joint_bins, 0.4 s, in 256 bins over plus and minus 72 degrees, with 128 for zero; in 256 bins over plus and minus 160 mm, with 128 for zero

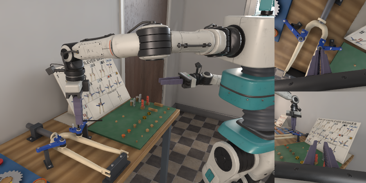R joints 31 6 -66 88 104 -19 -73, 379 269 158, 12 99 0, 99 -12 0, 22. L joints 77 115 -91 80 98 -78 39, 167 720 119, 0 1 -100, 97 -26 0, 4. Torso joints 384. Base. Camera -550 754 513, 87 -32 -37, -34 -94 1

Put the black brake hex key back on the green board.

128 128 128 128 128 128 128 44 128 129 130 128 128 126 128 0 128 128 128 128
